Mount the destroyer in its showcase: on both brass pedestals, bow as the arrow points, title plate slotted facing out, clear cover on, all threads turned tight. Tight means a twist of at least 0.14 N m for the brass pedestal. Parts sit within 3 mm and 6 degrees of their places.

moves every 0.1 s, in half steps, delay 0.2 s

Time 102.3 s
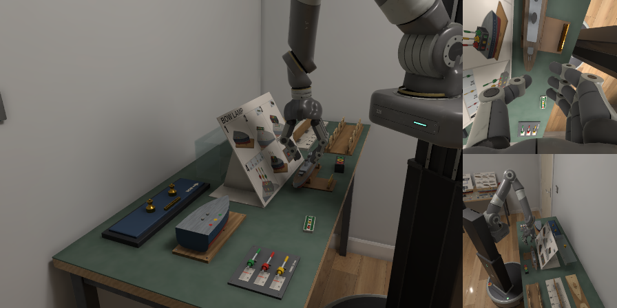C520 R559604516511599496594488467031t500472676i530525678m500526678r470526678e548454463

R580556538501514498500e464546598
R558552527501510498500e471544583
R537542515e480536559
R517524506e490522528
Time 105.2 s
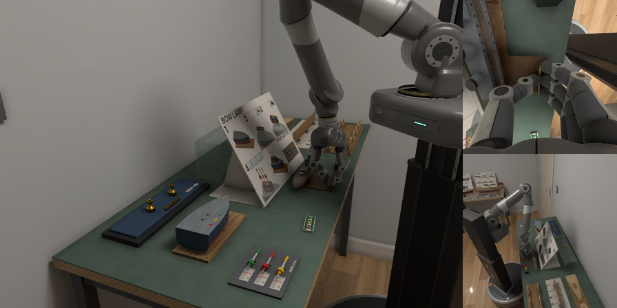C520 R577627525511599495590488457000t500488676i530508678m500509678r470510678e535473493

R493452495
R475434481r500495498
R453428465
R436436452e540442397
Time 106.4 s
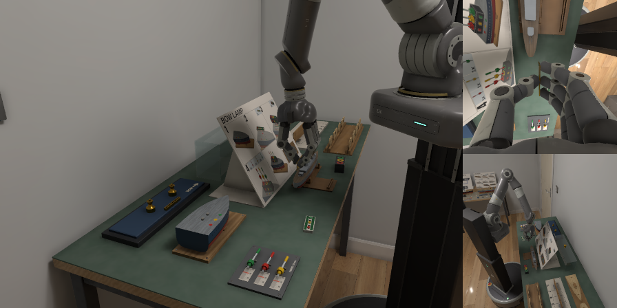C520 R542599499511599496590488457000t500488676i530507679m500509678r470510678e555452445

R404488437e497532442
R403492439e491534452
R402498440e487536466
R398502445
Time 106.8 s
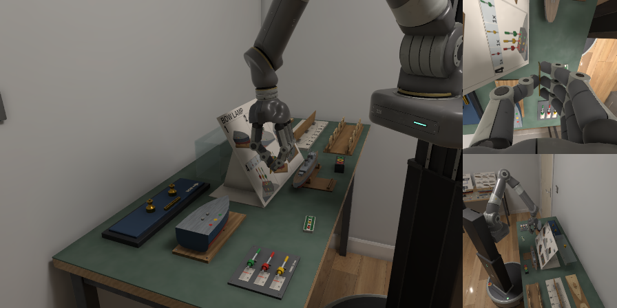C520 R521596485511599496590488457000t500488676i530507679m500509678r470510678e555458432

R396504451
R392508462
R390514476
R391524502
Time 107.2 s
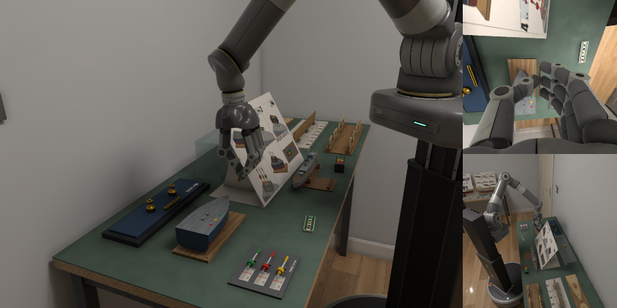C520 R498597473511599496590488457000t500488676i530507679m500509678r470510678e549469427

R395530527
R401536546
R404540556
R411544554499502502500
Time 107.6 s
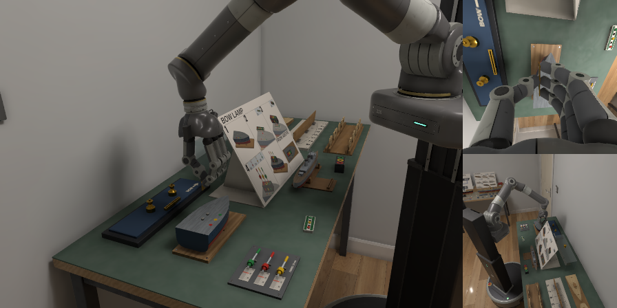C520 R474602475512599496590487458000t500488676i530507679m500509678r470510678e535485434

R418546548
R439544536
R462538525
R480524514
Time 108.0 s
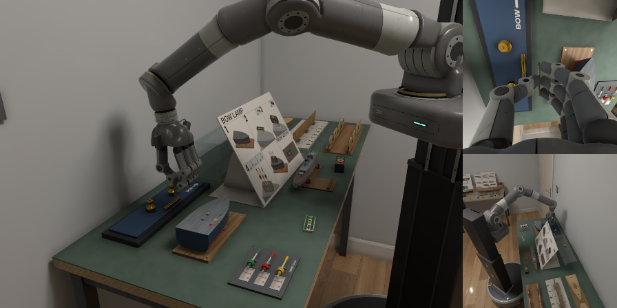C520 R456612485513599496589487457000t500488676i530507679m500509678r470510678e525502447

hold
hold
hold
R501506498497502503500
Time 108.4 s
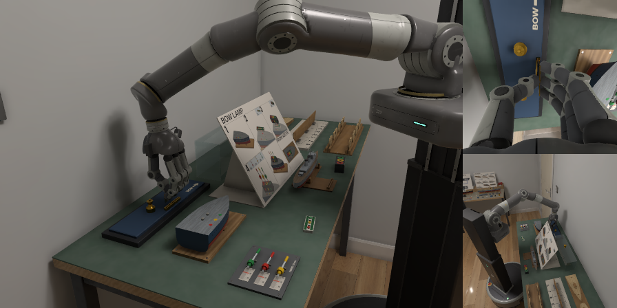C520 R452616487512599495589487457000t500488676i530507679m500509678r470510678e523505449

R504514495494504504500
R503516497494504504500
R500514500495504502500
R502512501
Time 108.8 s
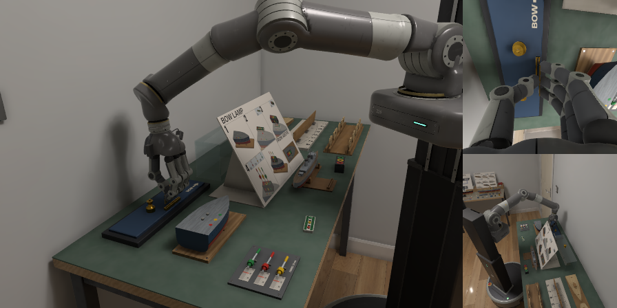C520 R452618486509599492589488455000t500488676i530507679m500509678r470510678e523505450

R500508500
R498504499
R497502501
R495502502
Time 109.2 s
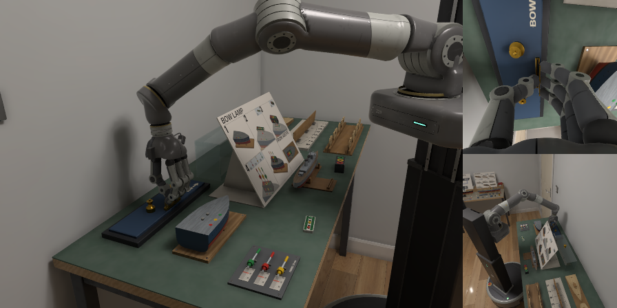C520 R452620486509599491588488454000t500488676i530507678m500509678r470510678e523506451

R495502502
R497502503
R497500503
R501500504
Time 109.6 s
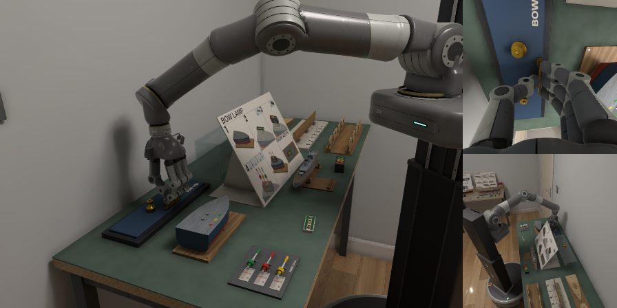C520 R451621487509599491588488454000t500488676i530508679m500509678r470510678e523507452

R504502506
R506502506
Rt500509496i500493497m500498500
R502502501503500499500
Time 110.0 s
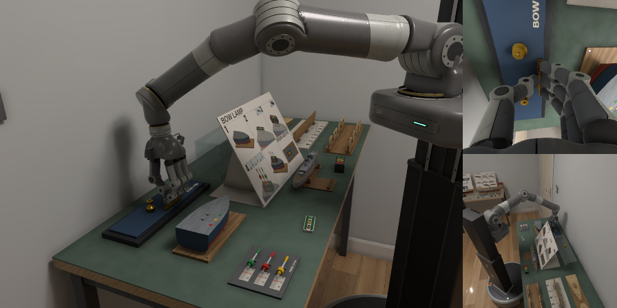C520 R452621487509599491588488454000t500488676i530508679m500509678r470510678e523507452

R503502499507500498500
R501502498507500498500
R498502499505500498500
R498502499
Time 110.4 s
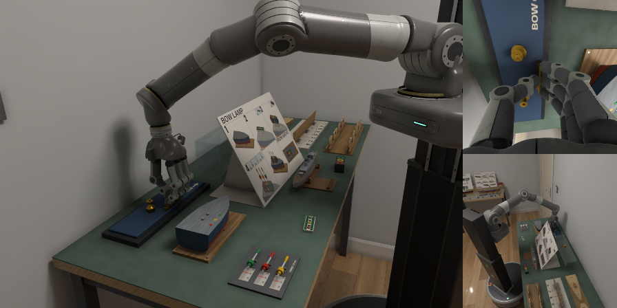C520 R452621487509599493588489454000t500488676i530508679m500509678r470510678e523508450

hold
R501500498
hold
hold
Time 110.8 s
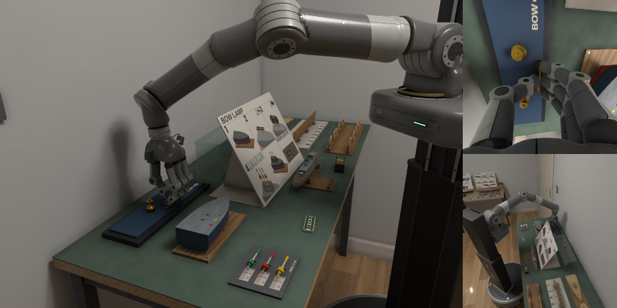C520 R452622487510599495588488454000t500488676i530508679m500510678r470510678e523508450

R498502499
R497504501
R497504501
R499504502
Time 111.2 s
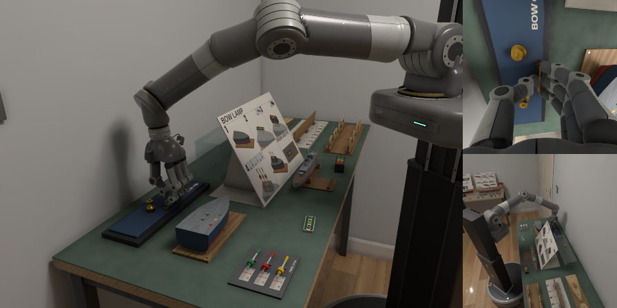C520 R452622487510599495588488454000t500488676i530508679m500510678r470510678e523509450

R500504500
R503502499
hold
hold
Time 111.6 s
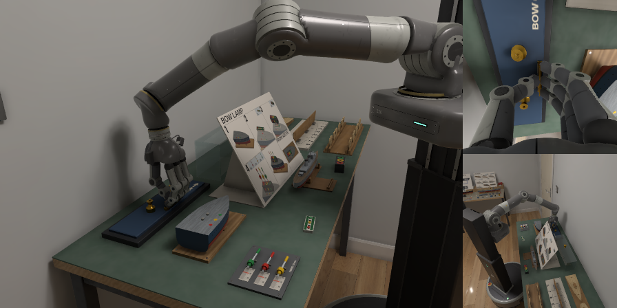C520 R452623487510599495588488454000t500488676i530508679m500510678r470510678e523509450

hold
Rt500504498i500496498m500498499r500497499
Rt500499500i500499500m500499500r500499500
Rt500498500i500502500m500502500r500502500
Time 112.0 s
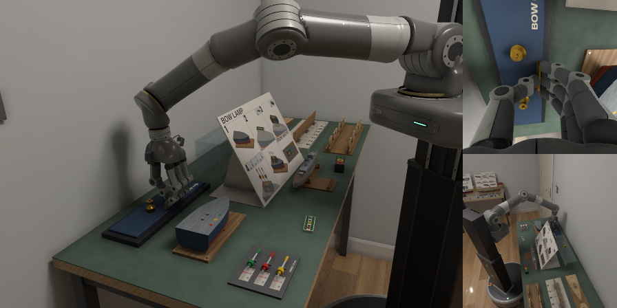C520 R452623487510599495588489454000t500488676i530507679m500510678r470510678e523509450

Rt500498500i500503500m500503500r500503500
Rt500497500i500504500m500505500r500504500
Rt500492500i500510500m500508500r500508500
Rt500494500r500506500
